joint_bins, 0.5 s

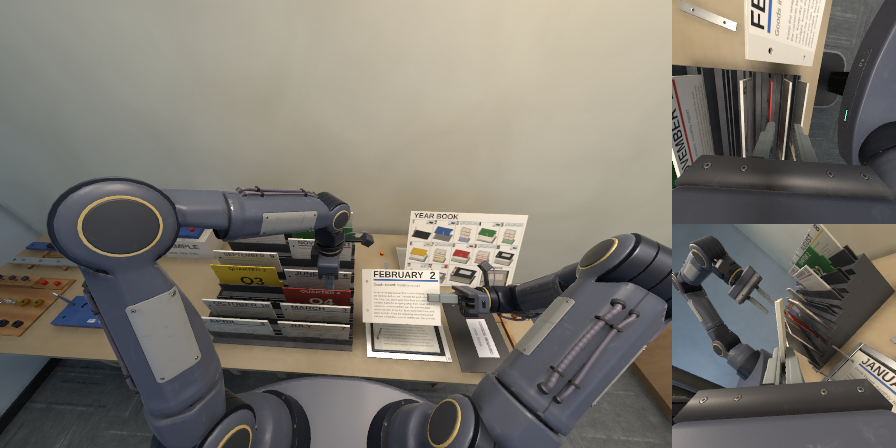R joints 33 41 -13 103 48 96 70, 365 -242 1019, 3 100 -9, 66 -9 -75, 5. L joints -20 30 15 102 -21 68 -44, 376 35 1063, -12 0 -99, -99 1 12, 26. Torso joints 577. Base. Camera 55 3 1593, 71 4 -70, 5 -100 0

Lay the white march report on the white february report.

130 142 106 102 120 139 191 0 136 124 111 186 93 57 145 59 128 128 128 128
